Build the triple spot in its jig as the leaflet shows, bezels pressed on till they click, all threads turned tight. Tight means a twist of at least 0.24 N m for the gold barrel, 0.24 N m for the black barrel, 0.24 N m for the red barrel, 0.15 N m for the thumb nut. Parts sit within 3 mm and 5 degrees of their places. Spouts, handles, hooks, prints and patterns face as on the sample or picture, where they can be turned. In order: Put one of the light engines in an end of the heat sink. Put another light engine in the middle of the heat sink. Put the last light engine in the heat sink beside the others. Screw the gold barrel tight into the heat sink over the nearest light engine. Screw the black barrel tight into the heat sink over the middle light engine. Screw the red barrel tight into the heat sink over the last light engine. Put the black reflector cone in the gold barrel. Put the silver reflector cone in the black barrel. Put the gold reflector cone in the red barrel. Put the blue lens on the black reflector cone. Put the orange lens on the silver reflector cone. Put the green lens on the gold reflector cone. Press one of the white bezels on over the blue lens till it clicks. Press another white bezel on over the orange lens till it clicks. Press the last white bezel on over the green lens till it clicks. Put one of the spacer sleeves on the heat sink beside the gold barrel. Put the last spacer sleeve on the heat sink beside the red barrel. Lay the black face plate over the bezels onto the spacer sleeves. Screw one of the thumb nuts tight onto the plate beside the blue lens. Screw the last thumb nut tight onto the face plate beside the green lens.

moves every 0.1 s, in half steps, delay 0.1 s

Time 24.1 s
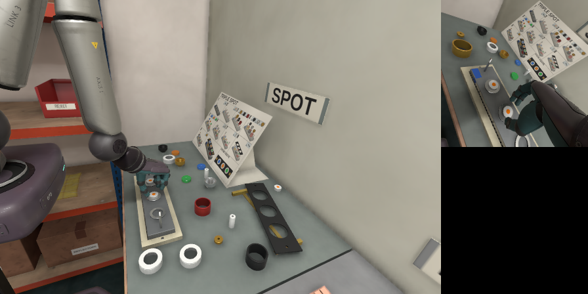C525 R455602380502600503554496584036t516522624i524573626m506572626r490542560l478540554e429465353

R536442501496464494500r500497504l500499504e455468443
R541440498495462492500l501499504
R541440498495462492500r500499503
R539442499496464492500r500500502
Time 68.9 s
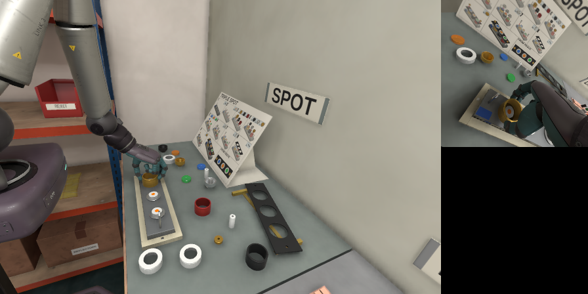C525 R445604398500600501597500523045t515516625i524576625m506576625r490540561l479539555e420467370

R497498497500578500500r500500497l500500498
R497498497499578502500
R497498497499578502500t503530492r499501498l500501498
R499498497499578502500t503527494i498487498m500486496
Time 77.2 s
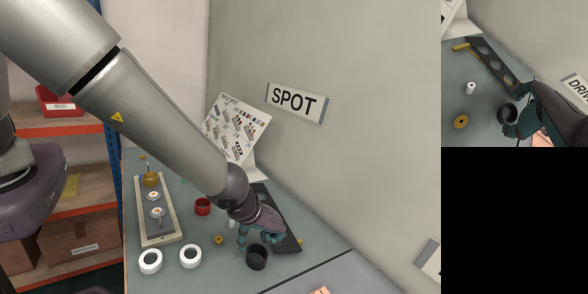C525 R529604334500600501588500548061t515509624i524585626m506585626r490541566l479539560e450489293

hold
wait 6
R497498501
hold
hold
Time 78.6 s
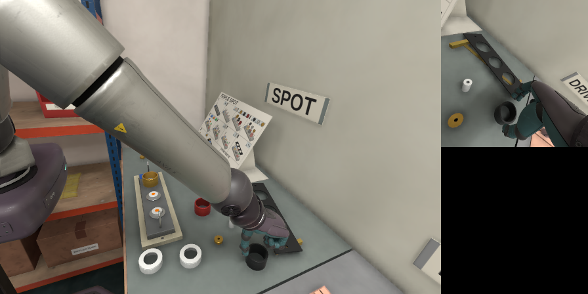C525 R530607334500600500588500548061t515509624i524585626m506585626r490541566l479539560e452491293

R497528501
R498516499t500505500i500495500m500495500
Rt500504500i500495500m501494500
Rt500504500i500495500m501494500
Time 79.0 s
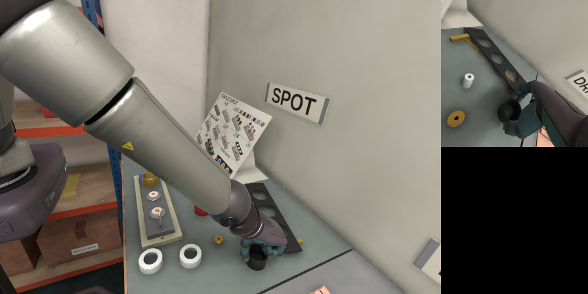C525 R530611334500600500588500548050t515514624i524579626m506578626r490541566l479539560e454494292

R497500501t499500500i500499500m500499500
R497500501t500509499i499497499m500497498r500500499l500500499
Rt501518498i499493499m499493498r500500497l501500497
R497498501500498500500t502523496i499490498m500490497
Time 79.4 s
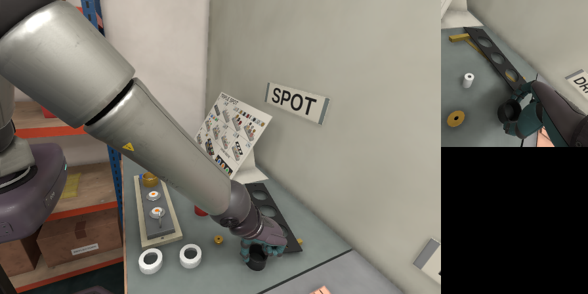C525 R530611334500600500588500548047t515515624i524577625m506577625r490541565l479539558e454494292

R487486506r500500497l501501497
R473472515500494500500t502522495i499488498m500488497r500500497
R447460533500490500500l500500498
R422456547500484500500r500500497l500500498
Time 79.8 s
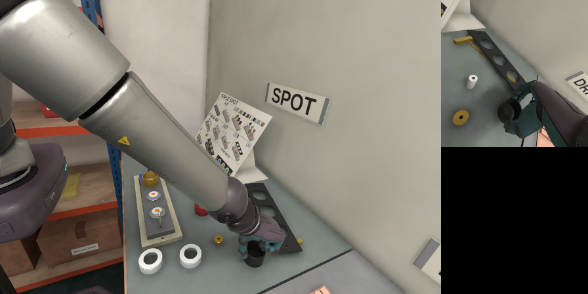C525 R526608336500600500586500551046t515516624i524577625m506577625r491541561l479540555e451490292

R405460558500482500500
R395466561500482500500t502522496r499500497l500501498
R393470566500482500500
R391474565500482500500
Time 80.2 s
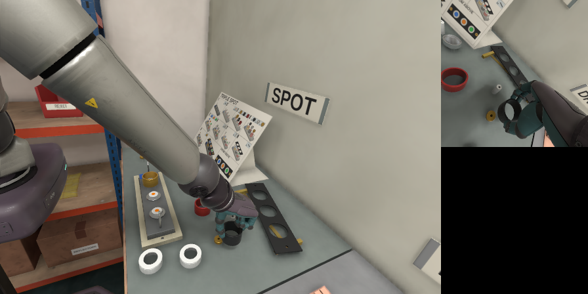C525 R510602346501600500580500559046t516516624i524577625m506577625r490540558l479541553e444481295

R391478565500482500500r500501499l500501498
R391482565500484500500
R391484565500484500500
R391486565502484501500r500501499
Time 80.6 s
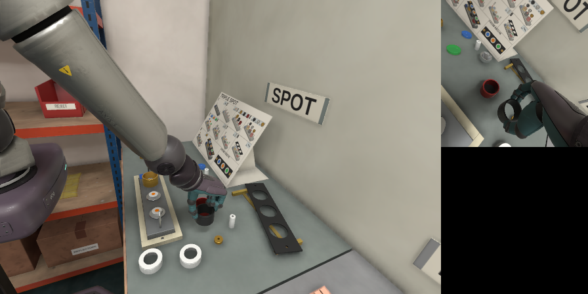C525 R491599357501600500574500567046t516516624i524577625m506576625r490541557l478542551e439473302

R390488565502482501500
R390492565502484501500e484472543
R390494565500482500500e486474553
R390498563500484500500e490478558
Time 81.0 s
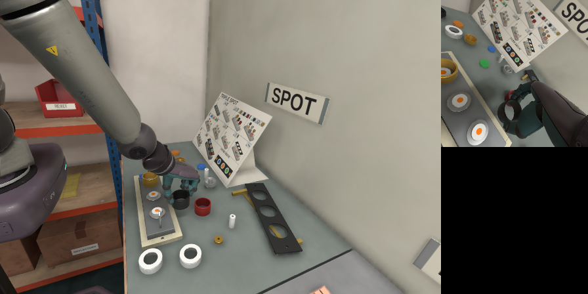C525 R473597369501600500567499574046t516516624i524577625m506576625r490542556l478542551e436468309

R399500558500484500500
R408502550500486500500
R429504539500488500500
R449504528
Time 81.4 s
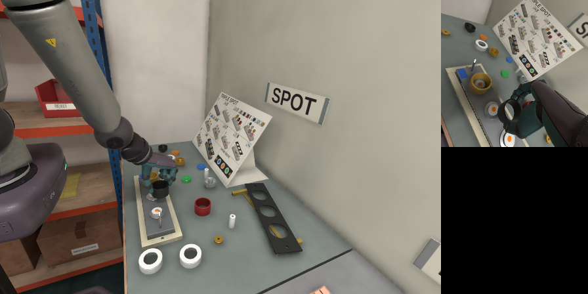C525 R457597378501600500560499580046t516516624i524577625m506576625r490542556l478542551e435465319

R471502515501496503500
hold
hold
hold
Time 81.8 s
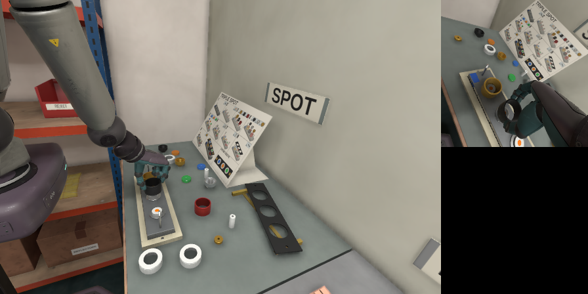C525 R453598380500600500559500581046t516516624i524577625m506576625r490542556l478542551e435465322

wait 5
R499500497
hold
hold
Rt500522495r500501499
hold
hold
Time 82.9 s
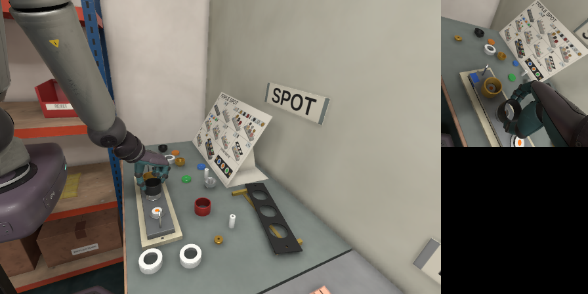C525 R453598380500600500559500581046t515516624i524577625m506576625r490543556l478542551e435465321

R498508499
R498518499
R498526499
R500526500499500497500
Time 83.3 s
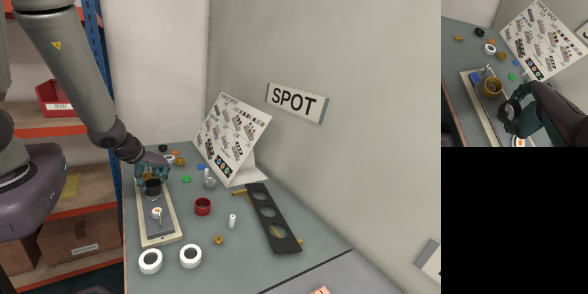C525 R453600380500600500559500581046t515516624i524577625m506577625r490543556l478542551e439467322

R498520499
R498514499
hold
Rt502522496
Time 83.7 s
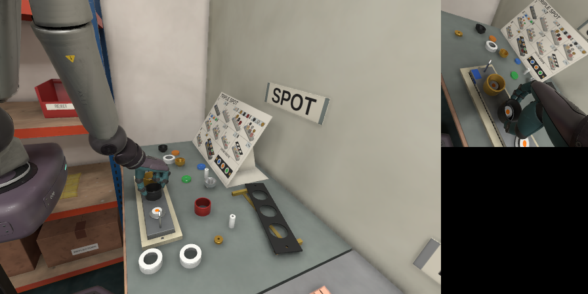C525 R453603380501600500559499581046t515516624i524577625m506577625r490543556l478542551e442470324

hold
hold
R500502500502536501500
R500502500502572501500e496494584
R500502500502602501500
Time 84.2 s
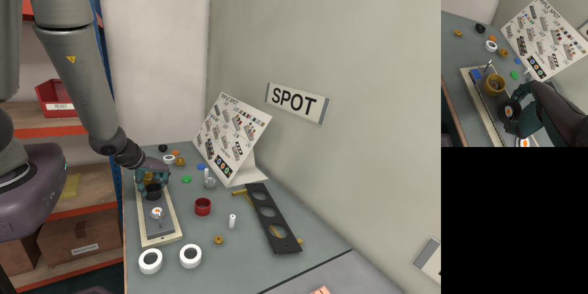C525 R453603380501600501566499575046t515516624i524576625m506576625r490543556l478542551e442469329

R499502497500610500500
R499502497500612500500e490506603
R500502496498606499500t503518497i499492499m500492498
R497500497498576499500t501506500i500497500m500497500
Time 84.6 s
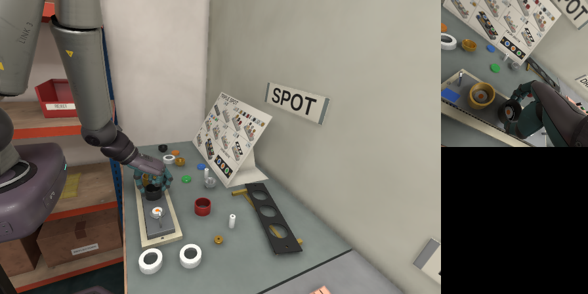C525 R453603380501600501598499522046t514515624i524576625m506576625r490543556l478542551e440469347

Rt500499500i500501500m500501500
R500500496499514502500t499497500i500503500m500503500
Rt500495500i500505500m500505500
R506500496t500491500i499510500m500510500r500498504l500499504
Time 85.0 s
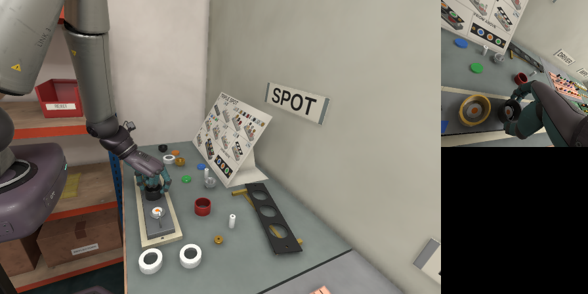C525 R453603380500600500600500497051t514513624i524579625m506579625r490543556l478542551e440470350

R513498501t501494500i500507500m500507500r500499503l500499503
R524498520501494498500t501498500r500498506l501498506
R534498541501490498500r500499504l500499503
R545500545500484500500l500500503
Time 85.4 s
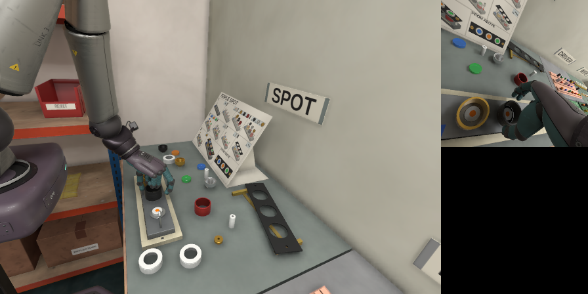C525 R456603381500600500600500498067t514505624i524587625m506587625r490541561l478540556e440470350

R557500537500484500500r500500502l500500502
R565500510500484500500t500506500r500500502
R561498485501484498500t499507500r500500502
R545498460501484498500t497507500r500500502l501500501
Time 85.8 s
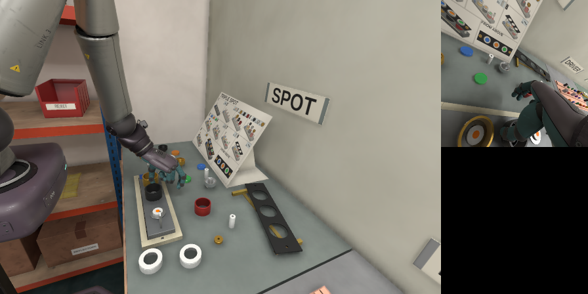C525 R465604387500600500600500507068t519504624i524587625m506587625r490540564l478540558e442471348

R527498442500482500500r500500502e504494446
R497500435500482500500t492502500
R473500441500482500500t493498500
R447500460500482500500t494495500
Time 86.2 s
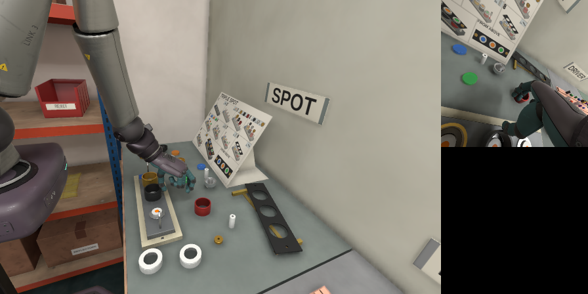C525 R470603379501600500599500516057t515515624i524587625m506587625r490540566l479540559e442469339

R434500483500482500500t497492500
R430502510500482500500t500491500
R438502532500484500500t503492500
R458502554500484500500t505494500
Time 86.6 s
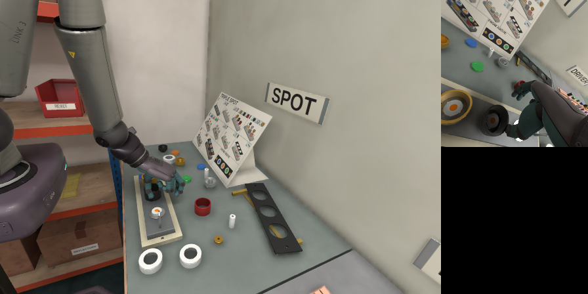C525 R460603376501600500596499527064t508508624i524587625m506587625r490540566l479540559e441469340

R479500567500484500500t507497501
R508500567500484500500t507501501
R531498559502484501500t506503501e510508508
R552498537502484501500t504506501
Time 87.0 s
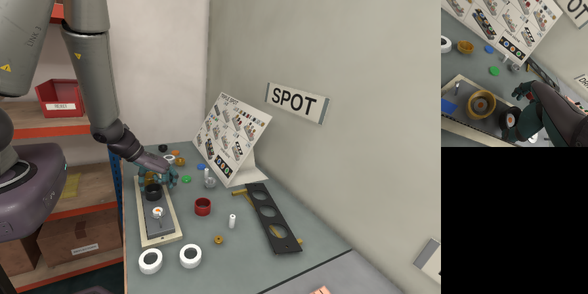C525 R457604387501600499593500536072t515500624i524587625m506587625r490540566l479540559e442470345

R561498515502484501500t501508500
R559498486500484500500t498508500
R549498461500484500500t496507500
R527500442501484498500t493504500
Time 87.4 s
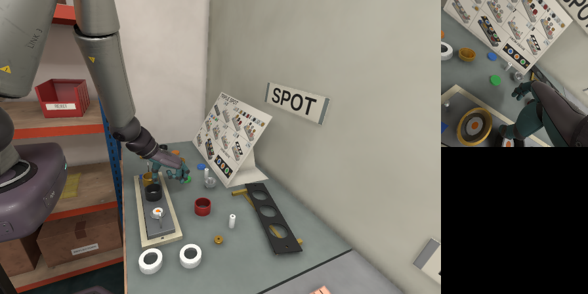C525 R466604390500600500590500544063t522509625i524587625m506587625r490540566l479540559e444471340

R502500432501482498500t492499500
R472502440500482500500t493495500
R447502454500482500500t495492500
R431502478500484500500t498490500
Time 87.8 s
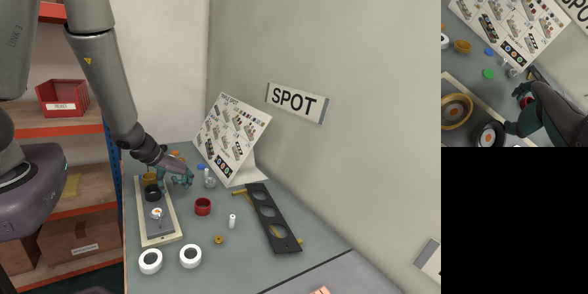C525 R467604380501600500585499553057t512515624i524587625m506587625r490540566l479540559e444470330

R428502503500484500500t501490499
R437500530499484502500t504493499e506506517
R451500550499484502500t506496500e507506533
R476500564502484501500t506500501e507506539
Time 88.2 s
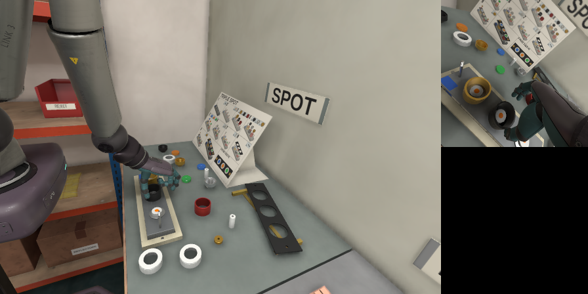C525 R456604381501600499579500561069t510502623i524587625m506587625r490540566l479540559e445471332

R500500566502484501500t506502501e505506538
R527500558500484500500t504505501e507506522
R546498541500484500500t502507500e510508502
R559498514500484500500t500509500e513508477
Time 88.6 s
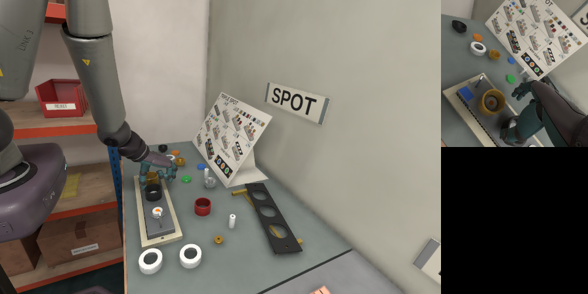C525 R456604392500600500573500568071t519500624i524587625m506587625r490540566l479540559e446472337

R560498489501484498500t497508500e515510456
R549500461501484498500t494505500e512510434
R530500443500482500500t491500500e509510420
R502502434500482500500t491496500e503510413
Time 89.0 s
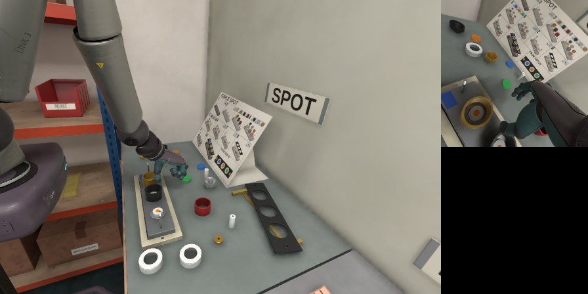C525 R466604391501600500566500575058t520514624i524587625m506587625r490540566l479540559e447473329

R476502433502484501500t494493500e497508418
R455502438502488501500t497492500e491504428
R446500445t500491500e488500446
R439500470t503492500e493498480
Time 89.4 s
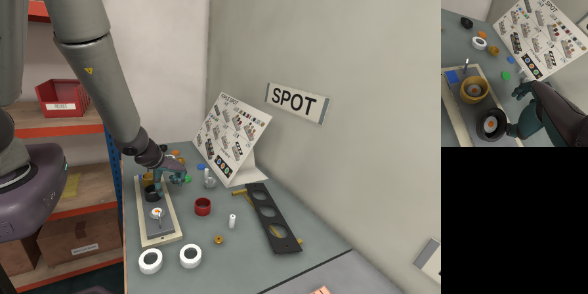C525 R463604381500600500560500580062t510509624i524587625m506587625r490540566l479540559e446474316

R440500494t503497500e498496510
R454500508t503501500e500498522
Re501498515
hold
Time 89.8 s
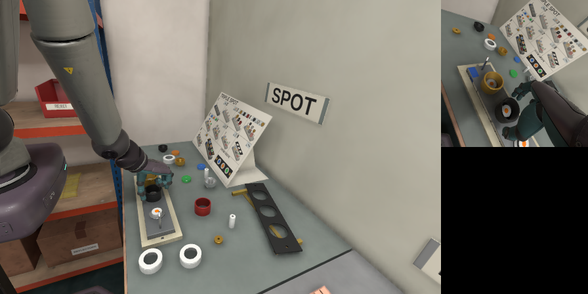C525 R453604379500600500559500581066t514506624i524587625m506587625r490540566l479540559e446473318

hold
hold
Rt501506500i500495500m500495500
R500500500
Rt500506500i500495500m500495500
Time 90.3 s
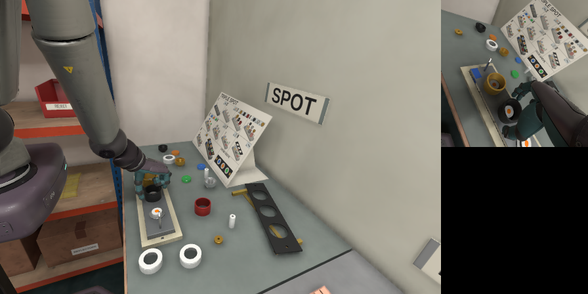C525 R453604379500600500559500581060t515509624i524584625m506584625r490540566l479540559e446473318

R500500500500504500500t500505500i500495500m500495500
R498500499500524500500t500504500i500495500m500495500
R498500499500548500500t500499500i500495500m500495500
R497500501500564500500i500495500m500495500e504494574
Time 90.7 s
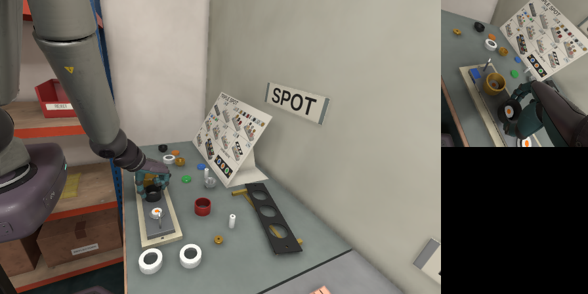C525 R453604380500600500565500576050t514513624i524578625m506578625r490540566l479540559e446473322

R498500499498570499500t501501500i499500500m500499500
R499500497498572499500t501512499i499496499m500495498r500500499
R497498497498572499500t502523497i499491498m500490497r500500497l500500497e504506572
R499498497500574500500t502530494i499486497m499486496
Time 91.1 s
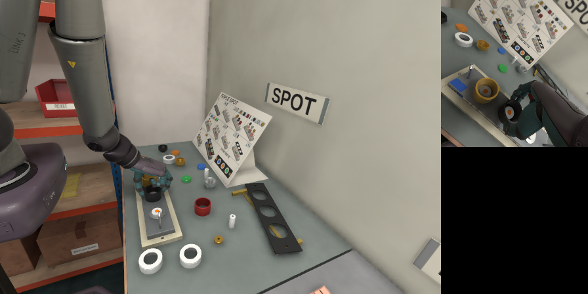C525 R453605380500600500587500549048t515513624i524576625m506577625r490540566l479540559e447472332

R499498497500572500500t502528494r500500497
R499498497500572500500t503529493i498485497m499484495r500500497l501501498
R499498497498572499500l501501498
R499498497498572499500r500500497l500501498
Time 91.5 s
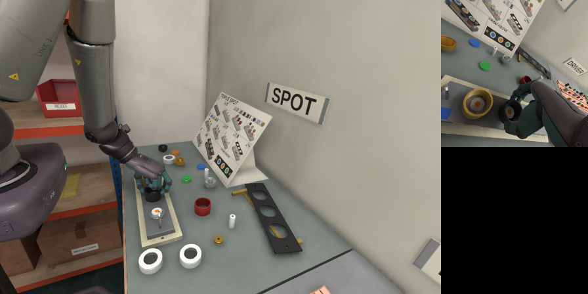C525 R453605380500600500600500503045t514516624i524575625m506576625r490540561l479540555e448474345

R498498499500572500500e512520537
R496498499500572500500r500501497l500500498
R497498497500570500500t502522496i499489498m500488497r500500498
R497498497500548500500t501507499i500496499m500496499r500500501l501500500
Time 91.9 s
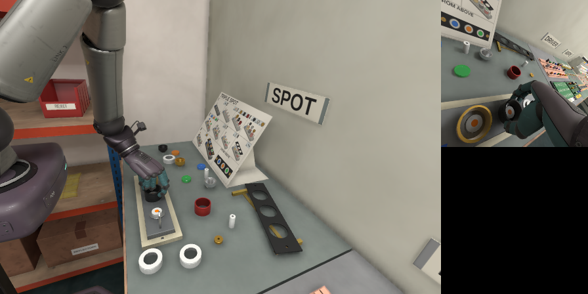C525 R453605380500600500592500461045t514516624i524575625m505576625r491541558l479541553e450478350

Rt500499500i500501500m500501500l500500501
R499496497500496500500t500497500i500503500m500503500
R499494497500474500500t500495500i499504500m500504500
R501496498500442500500t500494500i499507500m500507500r500500502l500500502
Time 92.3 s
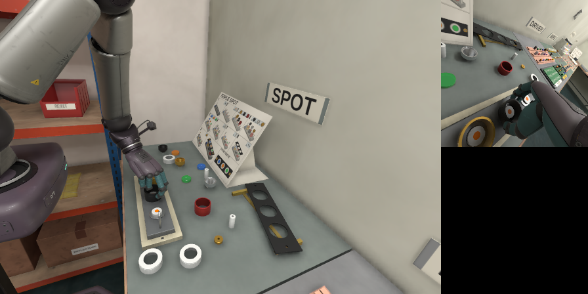C525 R453604380500600500586500449051t514513624i524578625m505579625r491540560l479541554e449478351

R501498498500412500500t500497500m501504500l500500503e485478460
R499500497500392500500i500503500r500500502
R499498497500384500500r499500502
R497498497500382500500t501501500l500500502e489480410
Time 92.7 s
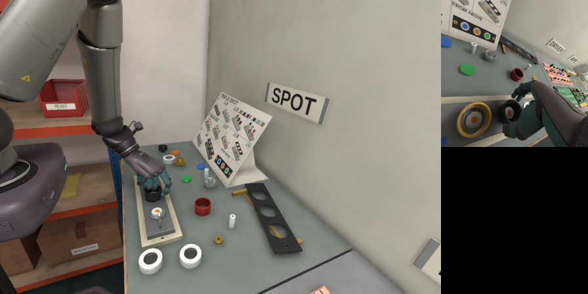C525 R454604380500600500600500497060t514509624i524584625m506584625r491540562l478541556e447474343

R496498499500380500500r500500502
R496498499502380501500r500500502
R497498497501388498500t500505500i500495500m500495500r500500503l501498502
R498502493501420498500
